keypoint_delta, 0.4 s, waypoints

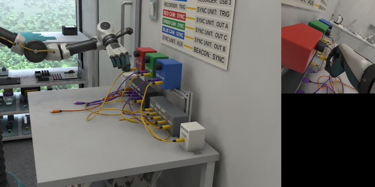R -43 348 1316, 31 93 -18, 29 -27 -92, 0, tips 17 40 106, 19 54 108, 6 45 63, -10 43 56, -22 42 51. Base. Camera 494, 1 31 95, 100 -3 0

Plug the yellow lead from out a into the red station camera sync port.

R507499503500500500500500500t502513493i502487492m500500500r500500500l501499500
